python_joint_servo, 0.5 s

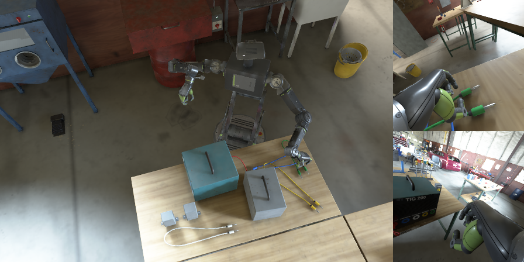R joints 52 78 -11 137 71 -89 72, 403 -301 338, 34 24 -91, 91 -34 25, 16, tips 17 25 106, 17 68 107, 6 44 74, -10 40 66, -22 39 59. L joints 40 52 -33 78 23 -115 137, 456 550 31, 20 18 -96, 67 -74 0, 15, tips 18 -26 107, 17 -68 108, 6 -43 74, -10 -40 66, -21 -39 59. Torso joints 446. Base. Camera 1492 265 2040, -46 -22 -86, -35 94 -6
right.servo_j([0.902, 1.367, -0.187, 2.386, 1.242, -1.562, 1.258])
right.gripper.move(0.016)
right.move_thumb(0.017, 0.025, 0.106)
right.move_index(0.017, 0.068, 0.107)
right.move_middle(0.006, 0.044, 0.074)
right.move_ring(-0.010, 0.040, 0.066)
right.move_little(-0.022, 0.039, 0.059)
left.servo_j([0.693, 0.901, -0.582, 1.364, 0.395, -2.000, 2.395])
left.gripper.move(0.015)
left.move_thumb(0.018, -0.026, 0.107)
left.move_index(0.017, -0.068, 0.108)
left.move_middle(0.006, -0.043, 0.074)
left.move_ring(-0.010, -0.040, 0.066)
left.move_little(-0.021, -0.039, 0.059)
torso.move(0.446)
base.move(0.000, 0.000, 0.000)

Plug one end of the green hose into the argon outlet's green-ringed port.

right.move_thumb(0.017, 0.025, 0.107)
right.move_index(0.018, 0.069, 0.108)
right.move_middle(0.006, 0.044, 0.075)
right.move_little(-0.021, 0.039, 0.059)
left.servo_j([0.637, 0.879, -0.573, 1.300, 0.379, -1.930, 2.432])
left.move_thumb(0.017, -0.026, 0.107)
left.move_little(-0.021, -0.039, 0.060)
